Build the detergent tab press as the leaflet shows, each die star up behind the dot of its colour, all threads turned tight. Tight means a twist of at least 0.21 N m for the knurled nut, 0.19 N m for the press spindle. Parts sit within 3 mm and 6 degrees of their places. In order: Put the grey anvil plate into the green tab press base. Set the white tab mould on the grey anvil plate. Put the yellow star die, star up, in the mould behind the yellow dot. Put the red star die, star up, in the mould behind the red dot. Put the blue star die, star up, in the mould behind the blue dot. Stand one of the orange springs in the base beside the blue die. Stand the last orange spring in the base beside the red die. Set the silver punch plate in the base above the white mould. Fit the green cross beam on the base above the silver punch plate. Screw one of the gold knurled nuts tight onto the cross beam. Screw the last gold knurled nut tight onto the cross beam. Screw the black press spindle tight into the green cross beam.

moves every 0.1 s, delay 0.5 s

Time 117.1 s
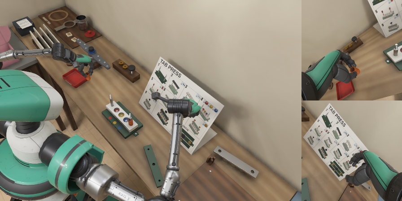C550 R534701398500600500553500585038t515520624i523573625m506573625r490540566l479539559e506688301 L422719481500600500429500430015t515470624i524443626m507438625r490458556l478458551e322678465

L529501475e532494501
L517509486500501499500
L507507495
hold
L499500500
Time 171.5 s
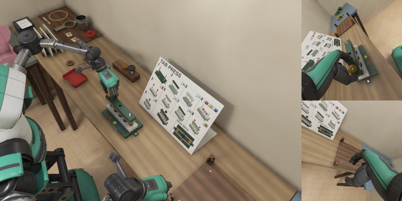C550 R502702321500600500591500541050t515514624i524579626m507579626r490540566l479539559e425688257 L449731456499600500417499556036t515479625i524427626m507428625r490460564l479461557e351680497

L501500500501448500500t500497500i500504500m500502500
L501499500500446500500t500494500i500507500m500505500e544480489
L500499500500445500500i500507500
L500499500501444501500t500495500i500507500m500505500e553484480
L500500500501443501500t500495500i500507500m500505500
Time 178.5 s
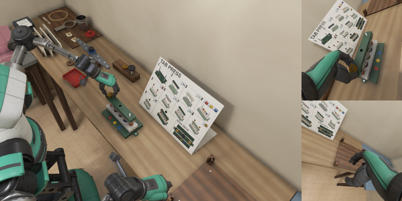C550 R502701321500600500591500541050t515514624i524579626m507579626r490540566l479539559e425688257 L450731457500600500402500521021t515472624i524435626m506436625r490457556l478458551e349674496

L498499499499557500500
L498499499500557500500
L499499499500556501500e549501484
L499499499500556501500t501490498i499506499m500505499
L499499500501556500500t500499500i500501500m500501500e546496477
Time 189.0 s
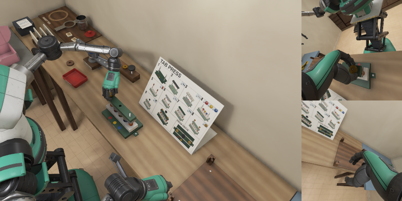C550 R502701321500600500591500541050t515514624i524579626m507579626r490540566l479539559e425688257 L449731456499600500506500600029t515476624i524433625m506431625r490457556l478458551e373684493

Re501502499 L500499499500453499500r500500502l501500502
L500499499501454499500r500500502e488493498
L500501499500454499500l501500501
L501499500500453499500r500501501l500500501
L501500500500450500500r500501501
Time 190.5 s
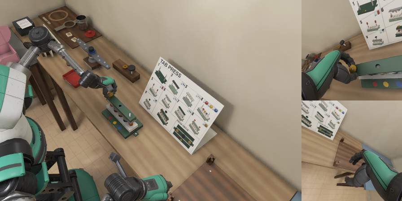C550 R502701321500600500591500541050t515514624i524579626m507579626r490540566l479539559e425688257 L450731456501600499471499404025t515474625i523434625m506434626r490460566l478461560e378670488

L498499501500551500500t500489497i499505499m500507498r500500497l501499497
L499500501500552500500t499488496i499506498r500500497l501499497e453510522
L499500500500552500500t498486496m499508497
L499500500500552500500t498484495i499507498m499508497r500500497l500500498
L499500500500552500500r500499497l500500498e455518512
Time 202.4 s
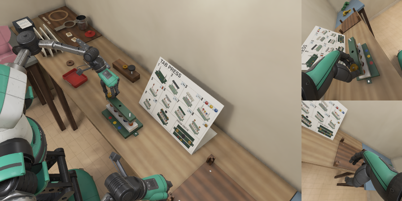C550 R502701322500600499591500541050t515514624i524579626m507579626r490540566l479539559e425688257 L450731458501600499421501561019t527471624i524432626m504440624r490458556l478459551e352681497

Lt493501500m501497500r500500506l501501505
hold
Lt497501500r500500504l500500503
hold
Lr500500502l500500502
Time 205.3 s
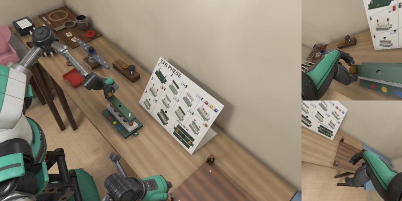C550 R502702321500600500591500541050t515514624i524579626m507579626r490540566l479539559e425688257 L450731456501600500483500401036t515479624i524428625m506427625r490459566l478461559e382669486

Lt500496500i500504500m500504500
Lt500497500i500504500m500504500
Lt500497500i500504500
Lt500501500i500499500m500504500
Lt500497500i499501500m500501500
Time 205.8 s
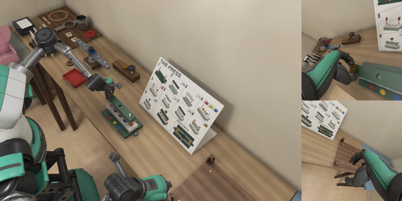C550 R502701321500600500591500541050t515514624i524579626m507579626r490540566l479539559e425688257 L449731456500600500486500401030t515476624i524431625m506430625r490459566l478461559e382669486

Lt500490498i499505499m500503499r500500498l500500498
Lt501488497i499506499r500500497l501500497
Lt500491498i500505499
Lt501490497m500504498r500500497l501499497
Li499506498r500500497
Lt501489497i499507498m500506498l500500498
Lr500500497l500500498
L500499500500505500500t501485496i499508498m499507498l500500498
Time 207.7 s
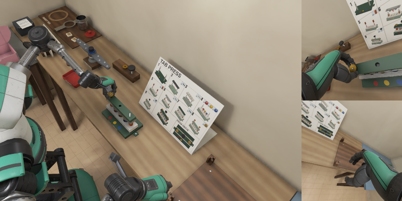C550 R502702321500600500591500541050t515514624i524579626m507579626r490540566l479539559e425688257 L449731456499600500448500414019t520470624i524436625m505436625r490458557l478458551e373670491

hold
Lt489473489i499514496
L500499500500503500500
L500500501500514500500
L500500501499521500500t488473489
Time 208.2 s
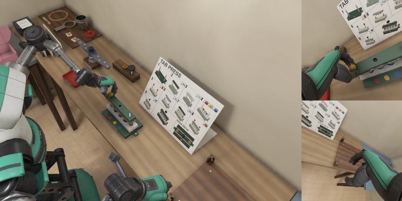C550 R502701321500600500591500541050t515514624i524579626m507579626r490540566l479539559e425688257 L449731456500600500432500427018t522470624i523435625m505437624r490457556l478458551e367671493

L499499501500515500500
L499500501500507500500
Lt486473489
hold
Lt490481493i499509497m501508497
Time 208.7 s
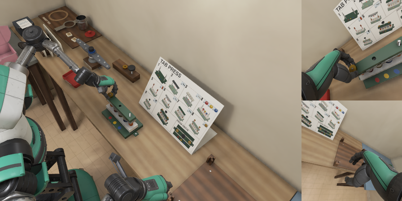C550 R502702321500600500591500541050t515514624i524579626m507579626r490540566l479539559e425688257 L450731456500600500421500439018t521470624i524436625m505437625r490457556l478458551e363673494

Lt497494498i500503499m500503499
Lt500501500i500499500m500499500
Lt499501500i500499500m500499500
Lt498502500i500498500m500498500
Lt498502500i500498500m500497500
Lt497506500i500494500m500493500r500501502l500501501
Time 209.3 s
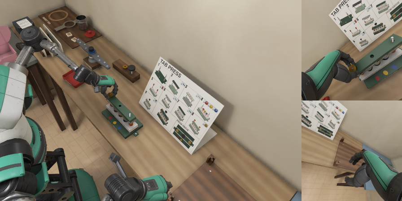C550 R502701321500600500591500541050t515514624i524579626m507579626r490540566l479539559e425688257 L450731456500600500418500443019t522470624i524435625m505437625r490457556l478458551e361673495

Lt494508500i499494500m501493500r500501504l501502503
Lr500501503l501502506
Lt496503500r500501506l500500504
L500498500t498500500l500500502
L500492500r500501505l500500502
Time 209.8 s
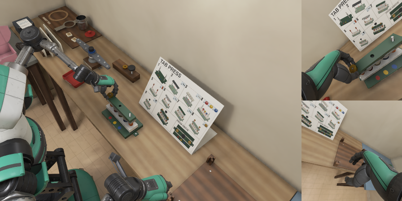C550 R502701321500600500591500541050t515514624i524579626m507579626r490540566l479539559e425688257 L449731456500600500418500443028t521475624i524431625m505432625r490458556l478458551e361673495

L500487500r500500502
L500485500r500500502l500500502
L500487500
L499493500
L499498500
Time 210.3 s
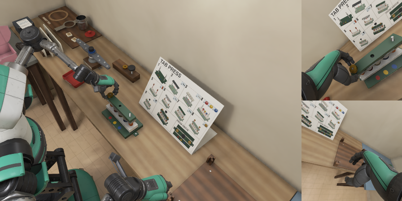C550 R502701321500600500591500541050t515514624i524579626m507579626r490540566l479539559e425688257 L449730456500600500418500443038t516480624i523427625m506427625r490460564l478460557e361673495

Ll501501501
hold
L500498501t499503500i500497500m500496500
L501492507500499500500
L503487516500497500500
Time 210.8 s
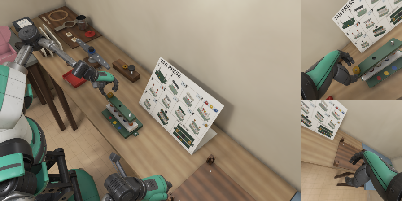C550 R502701321500600500591500541050t515514624i524579626m507579626r490540566l479539559e425688257 L449725456500600500418500443038t516480624i523427625m506427625r490460566l478460559e360672494

L506492532500496500500t500501500
L507501545500495500500e489505502
L507507551500494500500e489505502
L508507551500493500500
L508508551500493500500
L508509550501494500500
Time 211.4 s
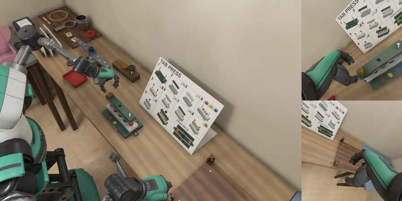C550 R502701321500600500591500541050t515514624i524579626m507579626r490540566l479539559e425688257 L451722464500600500420500441044t515483624i523424625m506423625r490460566l479461560e358672495

L508509550501494500500
L508509550500493500500
L508509550500493499500e506500499
L508510550501493499500
L508510549501494499500
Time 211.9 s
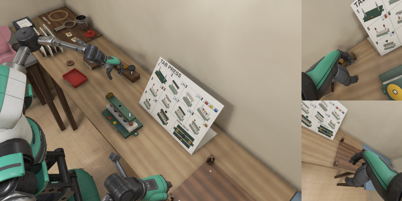C550 R502701321500600500591500541050t515514624i524579626m507579626r490540566l479539559e425688257 L455726491499600499427499432044t515483624i523424625m506423625r490460566l479461560e354676496

L508514548501494500500
L508520544501493500500
L507524537500493499500
L504526521500496499500
L502524506501498499500
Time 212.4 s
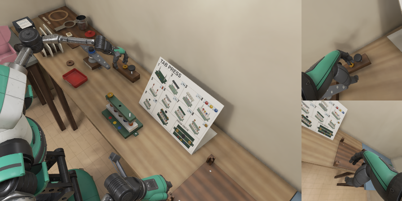C550 R502701321500600500591500541050t515514624i524579626m507579626r490540566l479539559e425688257 L460731518500600499436499423044t515483624i523424625m506423625r490460566l479461560e358677496

L500514499
hold
hold
hold
hold
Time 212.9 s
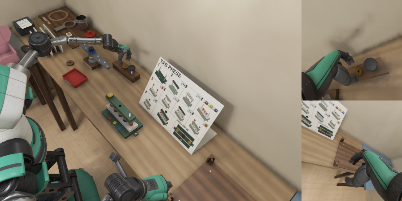C550 R502701321500600500591500541050t515514624i524579626m507579626r490540566l479539559e425688257 L462744534500600499443499418044t515483624i523424625m506423625r490460566l479461560e366682495

L500501500
L500507499
L499513498e502501500
L499516498
L500514499
L500509500500500501500
hold
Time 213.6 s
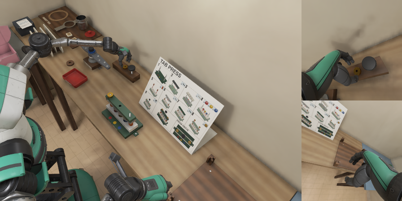C550 R502701321500600500591500541050t515514624i524579626m507579626r490540566l479539559e425688257 L462746534500600500443500418044t515483624i523424625m506423625r490460566l479461560e366683495

hold
Lt500497500i500503500m500502500
Lt500495500i500505500m500504500
Lt500495500i500505500m500504500
Lt500496500i500505500m500504500
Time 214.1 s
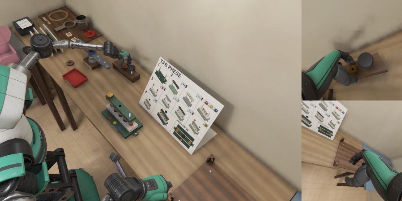C550 R502701321500600500591500541050t515514624i524579626m507579626r490540566l479539559e425688257 L462752533499600500443500418044t515483624i523424625m506423625r490460566l479461560e367684495

Lt500496500i500505500m500504500
Lt500496500i500505500m500504500
L499500500t500496500i500505500m500504500
Lt500496500i500505500m500504500
Lt500501500i500501500m500504501
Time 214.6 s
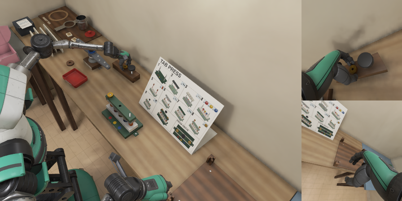C550 R502701321500600500591500541050t515514624i524579626m507579626r490540566l479539559e425688257 L462752533499600500443500418034t515478624i523430625m506428625r490460566l479461560e367684495

Lt500501500m500504501
Lm500505500
Lt500498500i500501500m500501500
Lt501489498i500505499m500503498r500500499l500500499
Lt501484496i499508498m500505497r500500497l501500497
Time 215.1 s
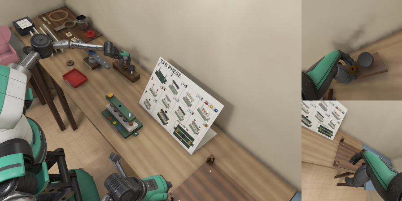C550 R502701321500600500591500541050t515514624i524579626m507579626r490540566l479539559e425688257 L462752533499600500443500418025t515475625i524435626m506434625r490460566l479461560e367684495

Lt501484496m500507497
Lt501483495i498509497m500508497r500500497l501499497
Lt502481494i498511496m500509496r500500497l501500497
Lt502480494l500500498
Lr500500497l500500498
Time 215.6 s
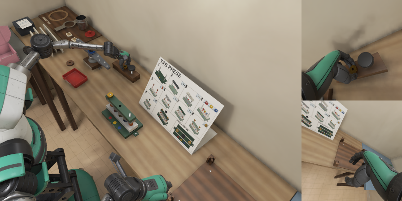C550 R502701321500600500591500541050t515514624i524579626m507579626r490540566l479539559e425688257 L462752533499600500443500418022t515473624i524436626m506436625r490460565l479461558e367684495

Lt503479494i499511497l500500498
Lt503479493m500509496r500499497l500499498
L500492500t503478493i498512496m500510496l500499498
L500479500r500499498
L501467493t502477493i498513496l500499499
L502461482500501500500t503476492r499499499
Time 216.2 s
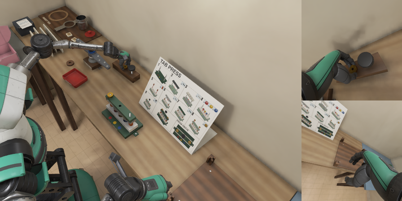C550 R502701321500600500591500541050t515514624i524579626m507579626r490540566l479539559e425688257 L462752533499600500443500418021t515473624i524436625m506437625r490460560l479461554e367684495

L504465469500502500500t503474490i498514495m499512495l500499499e495484499
L506474457t503473490i497515495r500499499
L508483450500502500500r500499499
L508490448
L508492447
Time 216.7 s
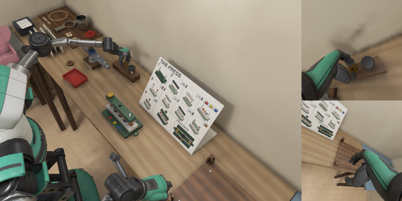C550 R502701321500600500591500541050t515514624i524579626m507579626r490540566l479539559e425688257 L463740530500600500443500418021t515472624i524436625m507437625r490459557l478459551e365681495

L508493447500502500500e514490494
L508494447e516489493
L508494446499502501500e519491492
L508495446e520492491
L508495447500502500500e522491489
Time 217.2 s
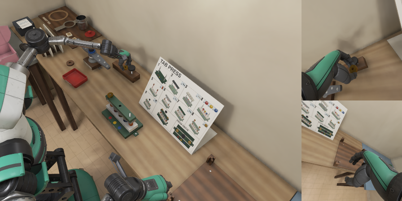C550 R502702321500600500591500541050t515514624i524579626m507579626r490540566l479539559e425688257 L466731504500600500441500419020t515472624i524436625m506437625r490458556l478458551e366676494

L508495447e523490487
L508494447500501500500
L507494447500502501500
L508494447
L508494447499502500500e528491477
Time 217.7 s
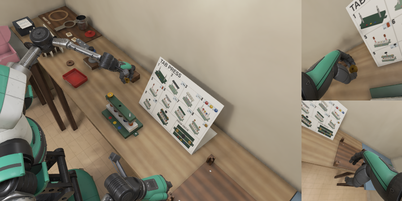C550 R502701321500600500591500541050t515514624i524579626m507579626r490540566l479539559e425688257 L470728475500600500438500421020t515472624i524436625m506437625r490458556l478458551e376671489

L508495448
L506495454
L505497463500501500500
L504497477
L501499491
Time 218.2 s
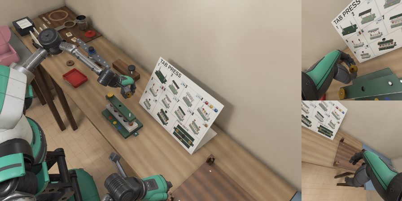C550 R502701321500600500591500541050t515514624i524579626m507579626r490540566l479539559e425688257 L475726446499600500436500423020t515472624i524436625m506437625r490458556l478458551e391666479

L500499499
hold
hold
hold
hold
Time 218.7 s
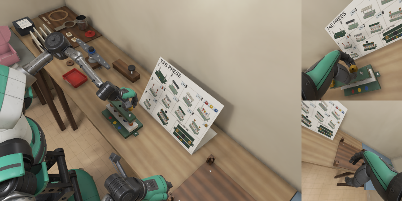C550 R502702321500600500591500541050t515514624i524579626m507579626r490540566l479539559e425688257 L477724430499600500435500424020t515472624i524436625m506437625r490458556l478458551e400665470

L500499500
hold
L500499500
hold
hold
L499503492t504474491i497516494m500511496r500499500
L498506485
L498505488
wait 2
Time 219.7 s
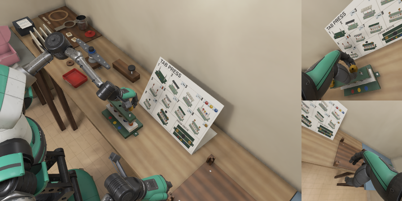C550 R502701321500600500591500541050t515514624i524579626m507579626r490540566l479539559e425688257 L477724430500600500435500424020t515472624i524436625m506437625r490458556l478458551e400665470

hold
hold
L500502500
L499504500e499498500
L499506500
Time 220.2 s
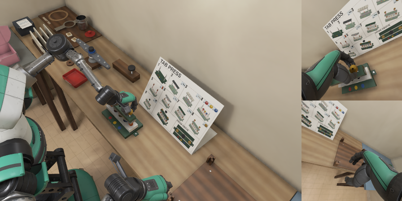C550 R502702321500600500591500541050t515514624i524579626m507579626r490540566l479539559e425688257 L476726425500600500435500424021t515472624i523436625m506437625r490457556l478458551e402666468

L500505500
hold
hold
hold
L499504500
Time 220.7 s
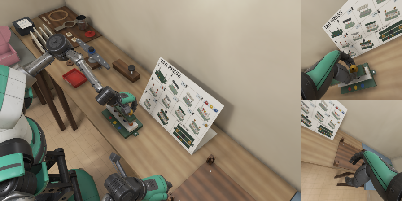C550 R502702321500600500591500541050t515514624i524579626m507579626r490540566l479539559e425688257 L476727425500600500435500424021t515472624i523436625m506437625r490457556l478458551e402665468

L499508500
L500506501
hold
hold
hold
L500502500500523500500t503475491i498515495m500510496
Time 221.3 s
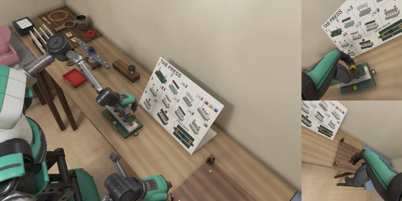C550 R502701321500600500591500541050t515514624i524579626m507579626r490540566l479539559e425688257 L476730425500600500435500424020t515472624i523436625m506437625r490457556l478458551e402667468

L500501500500545500500t502477492i498514495m500508497e473504530
L500501501500554500500t502479493i498513495m500507497
L501501500500554501500t502481494i498512496
L501501500500552501500m500506498e476513523
L500501499499550500500t501482495i499511497
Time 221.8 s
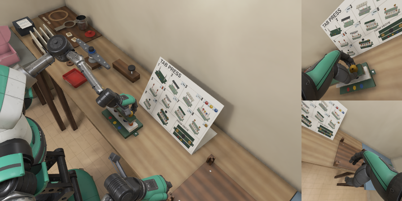C550 R502702321500600500591500541050t515514624i524579626m507579626r490540566l479539559e425688257 L476730425500600500426500433020t515472624i523436625m506437625r490457556l478458551e400667471

L500501499499548500500t501483495
L501501499499546500500
L501501499499547500500m500506498e508530500
L501500499500549500500
L501500499500552500500
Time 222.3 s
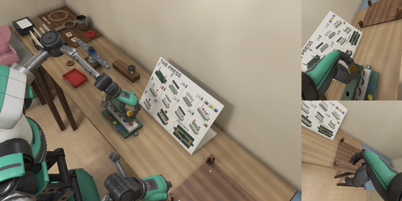C550 R502701321500600500591500541050t515514624i524579626m507579626r490540566l479539559e425688257 L477730425499600501402499521021t516473624i524436625m506437625r490457556l478458551e387673484

L500501498499554500500
L500500498499555500500
L500500498499555501500e539502458
L500500498500555501500
L500500498500555500500e536491444
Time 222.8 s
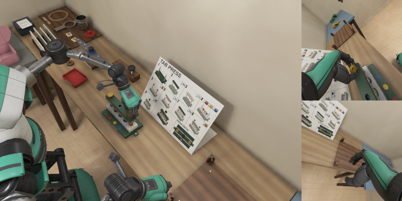C550 R502701321500600500591500541050t515514624i524579626m507579626r490540566l479539559e425688257 L477730425500600501455499589021t516473624i524436625m507437625r490457556l478458551e393686482

L500500498500548500500
L500500498500528500500t499483496m499504499
L500500499500510501500
L500500499
L500500499501501500500
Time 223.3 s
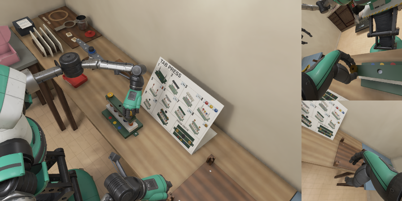C550 R502701321500600499591500541050t515514624i524579626m507579626r490540566l479539559e425688257 L477730425500600500551500586021t516473624i524436625m507438625r490457556l478458551e412687459

hold
Lt500483495
Lt500489497i499507498m500503499
L500500499t500497500i500502500m500501500
L500500500500501500500t500501500i500499500m500499500
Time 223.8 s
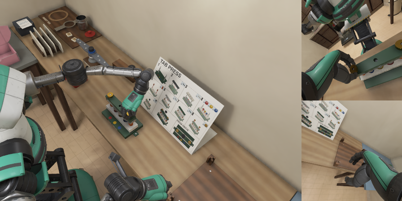C550 R502701322500600499591500541050t515514624i524579626m507579626r490540566l479539559e425688257 L476730425500600500570500571021t516473625i524436625m506438625r490457556l478458551e416686450

L500500501t500501500i500498500m500498500
L499501502500494500500t500502500i500498500m500498500
L499501502500473499500t500502500i500498500m500497500
L499500502500453499500t500506500i500494500m500492500r500501502l500501501e470504555
L498499502499445499500t500504500i499495500r500500504l501502505
L498499501499444500500t499502500r500501504l500501504e460500550
L499499499499443500500t499499500m501499500l501502504
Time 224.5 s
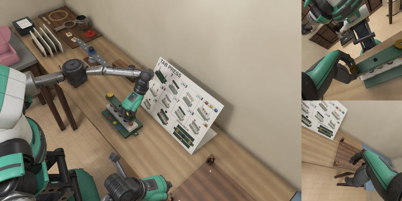C550 R502701321500600500591500541050t515514624i524579626m507579626r490540566l479539559e425688257 L477730425500600500571500571025t516475625i525434626m506436626r490457556l478458551e416686452

L499499498499444499500r500503504l500501504e460490535
L499499498499448498500r500502505l501501504e466480525
L499499499499452499500l500499503
L500499499499454499500l500500501e483473507
L500500499500456499500r500500501l500500501
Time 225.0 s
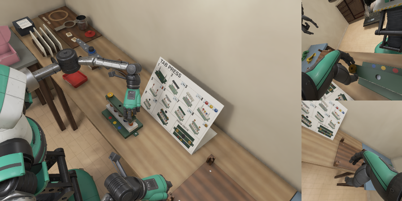C550 R502701322500600500591500541050t515514624i524579626m507579626r490540566l479539559e425688257 L476731426499600501491499600036t515480625i524428626m506428626r490458560l478460555e398687478

L500499499500456499500
L501499499499455500500e507489494
Re501501501 L501499500499453500500e515497489
L501500500500450500500
L502498500501446499500t500497500i500503500m500502500
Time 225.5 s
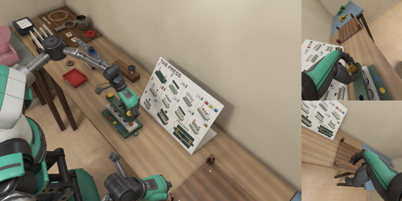C550 R502702321500600500591500541050t515514624i524579626m507579626r490540566l479539559e425688257 L476730425500600500415500553035t515478625i524428626m507428626r490460565l478461559e386675485

L501499500501444500500t500494500i500506500m500506500e535491465
L501499499500443500500t500494500i500506500
L500500500500443500500t500494500i500506500m500506500e534499460
L500501500500444501500t500499500i500506500m500506500
L500500500500444501500t501499499i500507499m500500499e528507458
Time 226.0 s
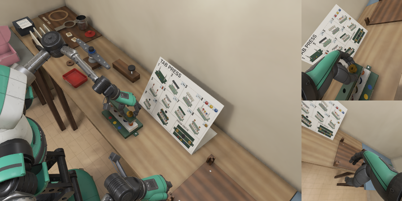C550 R502701321500600500591500541050t515514624i524579626m507579626r490540566l479539559e425688257 L476730425500600499405500470035t515478625i524428626m507428626r490460566l478461560e395670477

L499501500500445502500t501492498i500502499m500503498e523496455
L498500499501462501500t502485496i499503498m499506497r500499498l501499498e513493467
L499498499501484500500t502480495i498506498m499510497r500500497
L499499500t502483496r500500497l501500497
Lt501488497i499506498m500509497r500500497l501500497
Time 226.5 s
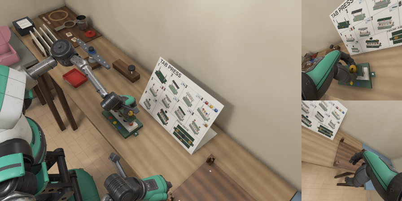C550 R502701321500600500591500541050t515514624i524579626m507579626r490540566l479539559e425688257 L477730425501600499478500403023t514474625i524437626m507435626r490460566l478461560e411670457

L499499500499502500500t501486496i499506498r500500497
L499499500500519500500t500484496i499507498m500509497r500500497l500500498e492491512
L498499500500541500500t500487496i499505498m500507497r500500497l500500498
L498500500500553500500i499506498m499508497l500500498e477484534
L498500500500555501500t499485496r500499497l500499498
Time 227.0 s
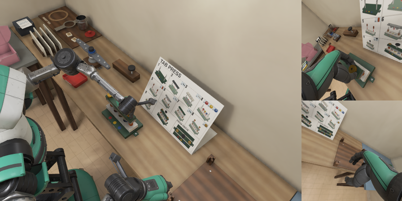C550 R502701321500600500591500541050t515514624i524579626m507579626r490540566l479539559e425688257 L477730425500600500522500403021t515472625i524437625m506435626r490460563l479461557e414669448

L498499500500556501500t498483495i499508498m500509497l500499498
L498499500500556500500t498482495e467500541
L498500500500556500500t497483495r499499499l500499499
L498500501500556500500m499510496l500499499e467510535
L498500501499553500500
